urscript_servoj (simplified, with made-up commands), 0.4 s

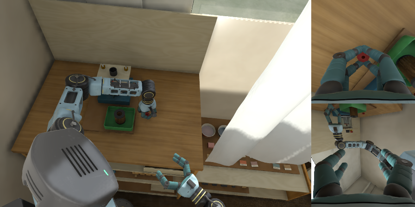R joints 47 46 -75 104 -25 48 -12, 357 38 220, -25 97 0, -97 -25 0, 80, tips 19 -48 131, 19 48 131, -19 48 131, -19 -48 131. L joints 45 66 -60 94 72 -80 19, 458 373 51, 0 0 -100, -99 11 0, 0, tips 20 2 130, 19 -5 130, -19 -5 129, -19 6 130. Torso joints 784. Base. Camera 137 -150 1052, 33 46 -82, 86 -51 5
right: servoj([0.8147, 0.8001, -1.3018, 1.8237, -0.4332, 0.8399, -0.2037])
right: rq_move(72)
right: set_thumb([0.019, -0.048, 0.131])
right: set_index([0.019, 0.048, 0.131])
right: set_middle([-0.019, 0.048, 0.131])
right: set_ring([-0.019, -0.048, 0.131])
left: servoj([0.7812, 1.1473, -1.0413, 1.6473, 1.2517, -1.3899, 0.3367])
left: rq_move(255)
left: set_thumb([0.020, 0.002, 0.130])
left: set_index([0.019, -0.005, 0.130])
left: set_middle([-0.019, -0.005, 0.129])
left: set_ring([-0.019, 0.006, 0.130])
set_torso([0.784])
set_base([0.000, 0.000, 0.0000])

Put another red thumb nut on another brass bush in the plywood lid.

right: set_index([0.019, 0.049, 0.131])
right: set_ring([-0.019, -0.049, 0.131])
left: servoj([0.8538, 1.2891, -0.8746, 1.7582, 1.3884, -1.6020, 1.1611])
left: set_thumb([0.019, -0.004, 0.127])
left: set_index([0.019, 0.005, 0.126])
left: set_middle([-0.019, 0.004, 0.125])
left: set_ring([-0.019, -0.005, 0.125])
set_base([0.000, 0.000, -0.0002])
